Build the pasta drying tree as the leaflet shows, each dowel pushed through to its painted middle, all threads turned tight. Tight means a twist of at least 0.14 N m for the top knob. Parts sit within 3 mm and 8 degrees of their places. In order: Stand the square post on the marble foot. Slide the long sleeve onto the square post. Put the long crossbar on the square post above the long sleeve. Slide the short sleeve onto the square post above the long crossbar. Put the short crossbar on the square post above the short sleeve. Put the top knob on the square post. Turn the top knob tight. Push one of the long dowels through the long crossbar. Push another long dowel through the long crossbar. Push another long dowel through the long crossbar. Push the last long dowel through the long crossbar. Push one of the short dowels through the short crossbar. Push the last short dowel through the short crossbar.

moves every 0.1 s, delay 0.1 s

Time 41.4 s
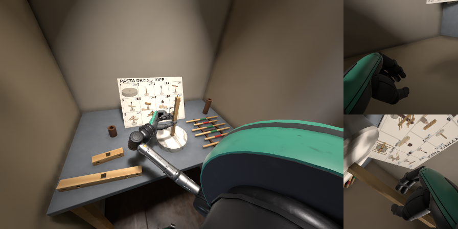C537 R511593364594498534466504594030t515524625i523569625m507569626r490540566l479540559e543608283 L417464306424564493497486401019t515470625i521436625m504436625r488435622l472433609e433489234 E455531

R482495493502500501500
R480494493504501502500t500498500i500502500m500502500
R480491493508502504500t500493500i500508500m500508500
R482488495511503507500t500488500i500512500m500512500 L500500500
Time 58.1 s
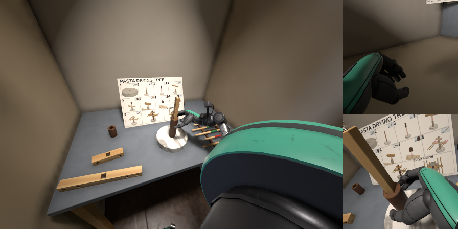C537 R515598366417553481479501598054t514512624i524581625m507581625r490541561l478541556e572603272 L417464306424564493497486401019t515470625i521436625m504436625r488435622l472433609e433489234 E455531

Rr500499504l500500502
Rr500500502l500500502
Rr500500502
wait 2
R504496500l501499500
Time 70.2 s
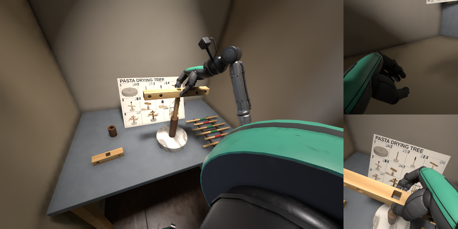C537 R515554366456588482462500593027t516525624i523567625m506566626r490543556l478542551e579578312 L417464306424564493497486401019t515470625i521436625m504436625r488435622l472433609e433489234 E455531

R500505499
R500505500
R500504500
R500504500
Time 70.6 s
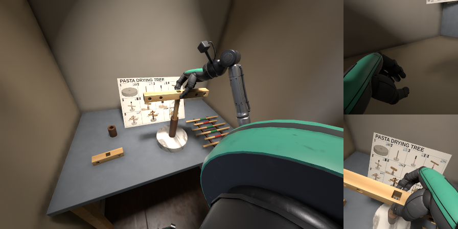C537 R515556366456588482462500593026t515525624i523567625m506566626r490543556l478542551e579580311 L417464306424564493497486401019t515470625i521436625m504436625r488435622l472433609e433489234 E455531

hold
hold
R500499499
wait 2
R501507500
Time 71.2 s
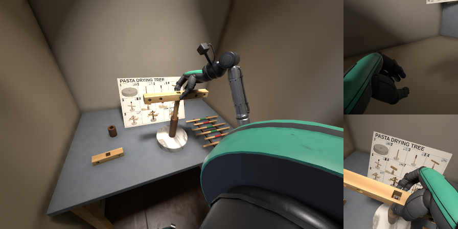C537 R515557366456588482462500593026t515525624i523567625m506566626r490543556l478542551e579581311 L417464306424564493497486401019t515470625i521436625m504436625r488435622l472433609e433489234 E455531

R501517500
R500529500
R500536500
R500541499
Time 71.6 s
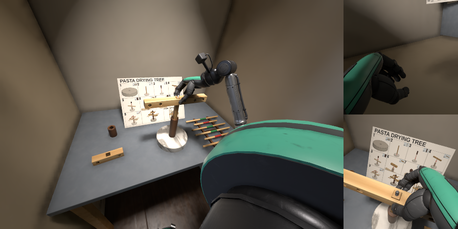C537 R515567366456588482462501593026t515525624i523567625m506566626r490543556l478542551e578587304 L417464306424564493497486401019t515470625i521436625m504436625r488435622l472433609e433489234 E455531

R501540499
R501535500
R500528500
R500518500
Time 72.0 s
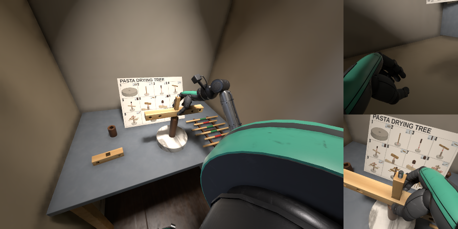C537 R516582366456588482462501593026t515525624i523567625m506566626r490543556l478542551e577593295 L417464306424564493497486401019t515470625i521436625m504436625r488435622l472433609e433489234 E455531

R500510499t500515496i500493498m500493497
R500504500t500505499i500498499m500497499
Rt500499500i500501500m500501500
Ri499501500m500501500
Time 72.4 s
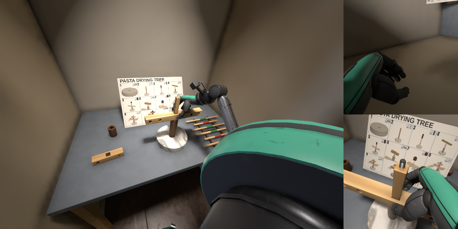C537 R515585366456588482462500593030t515523624i523568625m506568626r490543556l478542551e577594293 L417464306424564493497486401019t515470625i521436625m504436625r488435622l472433609e433489235 E455531

Rt500499500i500502500m500502500
Rt500498500i500502500m500502500
Rt500495500i500505500m500507500r500499501l500499501
Rt500493500i500508500m500509500r500500504l500500503
Rt500495500m500507500r500498505l501498505
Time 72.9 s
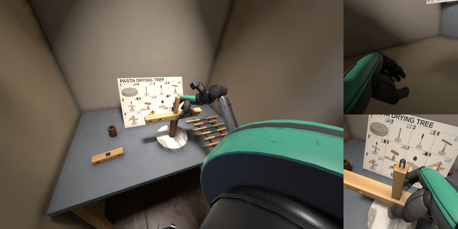C537 R516585366456588482462501593041t515518624i523574625m506575626r490543557l478541552e577594293 L417464306424564493497486401019t515470625i521436625m504436625r488435622l472433609e433489234 E455531

Rr500498507l500499503
Ri501501500l501498504
Rr500500502l501499504
Rr500500502l501499503
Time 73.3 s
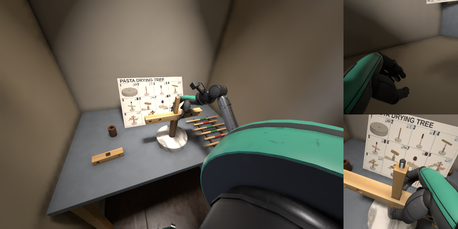C537 R516585366456588482462501593046t515516624i524577625m506578626r490541564l479539558e577594293 L417464306424564493497486401019t515470625i521436625m504436625r488435622l472433609e433489234 E455531

Rl500500502
Rm500499499
Rr500499501
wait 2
R502494500
R505488502
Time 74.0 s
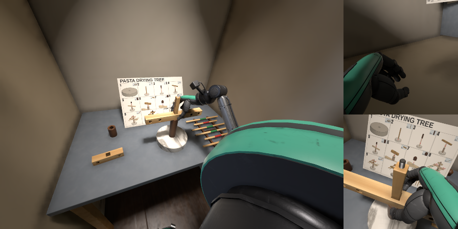C537 R516584366456588481462501593046t515516624i524577625m506577625r490540566l479539560e577594294 L417464306424564493497486401019t515470625i521436625m504436625r488435622l472433609e433489234 E455531

R509480506
R511475511499499499500t500498500i500503500m500503500
R510471519497497498500t500496500i500505500m500505500
R505471527496497497500
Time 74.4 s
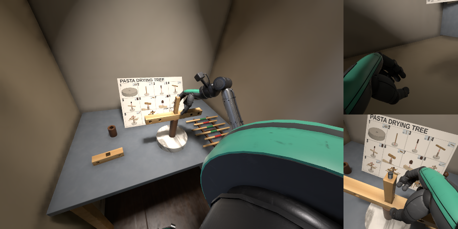C537 R519575371458588479460503592050t515514624i524580625m506580625r490540566l479539560e579588302 L417464306424564493497486401019t515470625i521436625m504436625r488435622l472433609e433489235 E455531

R493474533496498496500
R480479535497500497500
R466483529498504498500
R456488521499506500500
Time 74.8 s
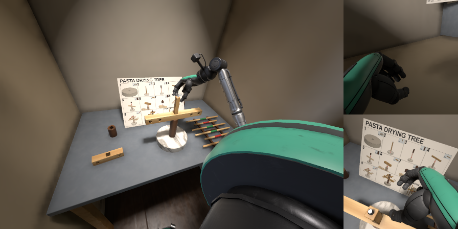C537 R513566383462589474460509591055t515512624i524582625m506582625r490540566l479539560e578573317 L417464306424564493497486401019t515470625i521436625m504436625r488435622l472433609e433489234 E455531

R447493510500508501500
R443498501501510503500
R441502492501511504500
R442506487501512505500
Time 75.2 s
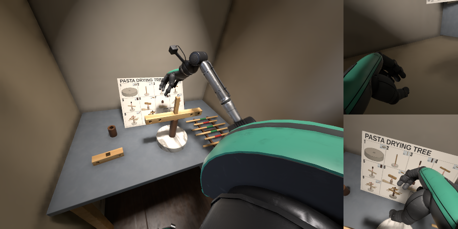C537 R492564386457588480472509596055t515512624i524582625m506582625r490540566l479539560e572568324 L417464306424564493497486401019t515470625i521436625m504436625r488435622l472433609e433489234 E455531

R443511483502512505500
R445516481502513505500
R449521478502514505500
R452526477502515506500
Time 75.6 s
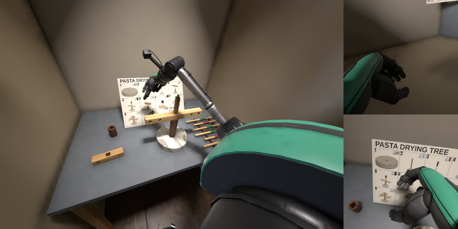C537 R470570379449585490490505599055t515512624i524582625m506582625r490540566l479539560e562574325 L417464306424564493497486401019t515470625i521436625m504436625r488435622l472433609e433489234 E455531

R456531477503516506500
R459535477503516507500
R464539478503517507500
R467542479503517507500e477526481
